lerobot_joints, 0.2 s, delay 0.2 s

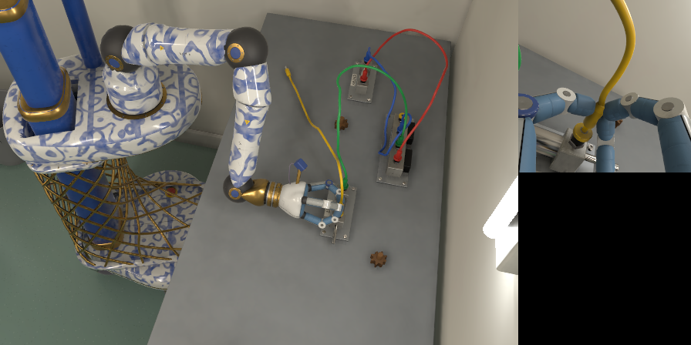R joints 26 67 -32 111 -17 -92 120, 529 -415 90, 93 -37 -1, -37 -93 -1, 5, tips 0 -19 132, 6 3 132, -5 4 131. Torso joints 526. Base. Camera 243 -1046 1174, 8 57 -82, 99 -14 0
{"j1.pos": 26.4, "j2.pos": 66.6, "j3.pos": -31.7, "j4.pos": 110.6, "j5.pos": -16.6, "j6.pos": -92.4, "j7.pos": 119.7, "grip.pos": 4, "thumb_x.pos": 0.0, "thumb_y.pos": -18.6, "thumb_z.pos": 131.9, "index_x.pos": 5.7, "index_y.pos": 3.2, "index_z.pos": 131.8, "middle_x.pos": -4.9, "middle_y.pos": 4.1, "middle_z.pos": 131.5, "t1.pos": 525.8, "forward.pos": 0.0, "left.pos": 0.0, "turn_left.pos": 0.0}

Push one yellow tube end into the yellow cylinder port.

{"j1.pos": 26.5, "j2.pos": 66.9, "j3.pos": -31.5, "j4.pos": 110.5, "j5.pos": -16.5, "j6.pos": -92.5, "j7.pos": 119.6, "grip.pos": 3, "thumb_x.pos": 0.0, "thumb_y.pos": -2.6, "thumb_z.pos": 122.9, "index_x.pos": -13.1, "index_y.pos": -7.9, "index_z.pos": 114.9, "middle_x.pos": 12.3, "middle_y.pos": -6.9, "middle_z.pos": 115.5, "t1.pos": 525.7, "forward.pos": -0.1, "left.pos": -0.1, "turn_left.pos": 0.0}
